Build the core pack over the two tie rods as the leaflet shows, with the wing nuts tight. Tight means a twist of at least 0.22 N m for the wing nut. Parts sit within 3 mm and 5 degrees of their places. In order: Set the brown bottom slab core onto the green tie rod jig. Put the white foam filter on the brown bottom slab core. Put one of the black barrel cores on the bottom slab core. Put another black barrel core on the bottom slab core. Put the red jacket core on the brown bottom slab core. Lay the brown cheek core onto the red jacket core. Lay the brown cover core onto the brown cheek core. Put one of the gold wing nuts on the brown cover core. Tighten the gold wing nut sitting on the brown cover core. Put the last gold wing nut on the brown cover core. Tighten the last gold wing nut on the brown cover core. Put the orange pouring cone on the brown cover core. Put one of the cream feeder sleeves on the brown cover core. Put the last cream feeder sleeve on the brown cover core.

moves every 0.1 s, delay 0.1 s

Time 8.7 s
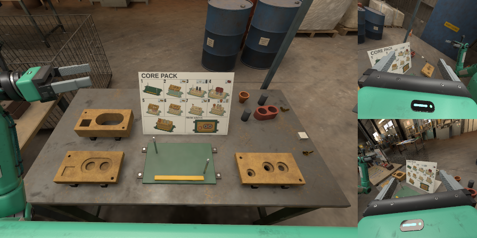C550 R600560315432515572574513566110e632629225 L444560338590507543543475413110e383634264 E501550

hold
hold
hold
hold
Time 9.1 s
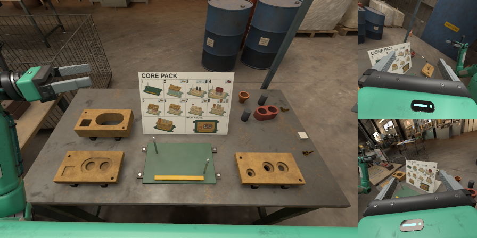C550 R600560315432515572574513567110e633629225 L444560338590507543543474414110e384634264 E501550

hold
hold
E500504
E498517
E496529
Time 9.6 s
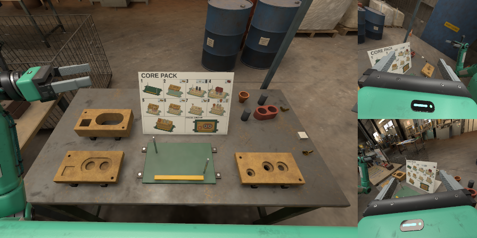C550 R600560315432515572574513567110e632629225 L444560338590507543543474414110e384634264 E501550

E496530
hold
hold
hold
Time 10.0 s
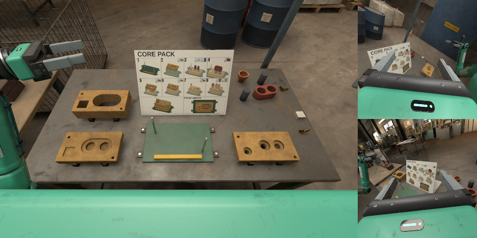C557 R599557318431515571573513568110e632627229 L443558339589507544544474414110e383632264 E500556

hold
hold
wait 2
R496500504497500503500 L494507497497499502500
R491501511494499506500 L488516496492498503500
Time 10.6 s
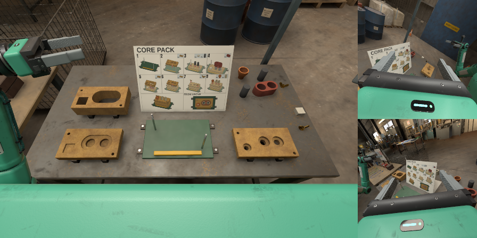C557 R598557318431515571572514568110e632626229 L442558339589508544545474414110e383631264 E500557

R487502517491499508500 L481525494488498505500
R484503521488499510500 L477530493486497506500
R481504523487499511500 L475533492484497506500
R479505524486499511500 L474534491483497506500
